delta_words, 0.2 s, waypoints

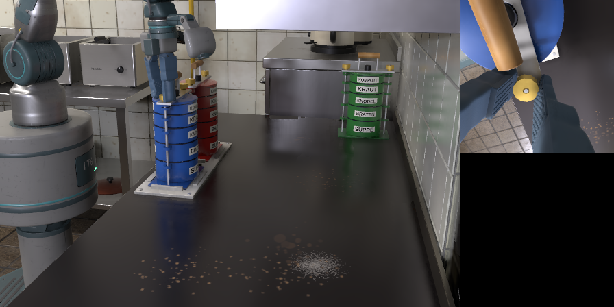R -146 268 1230, 5 100 -5, 70 -7 -71, 23. Base. Camera 505, 0 32 95, 100 0 0

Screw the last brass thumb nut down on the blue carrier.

R left 1 near 3 cw 12 open 15 B500500500
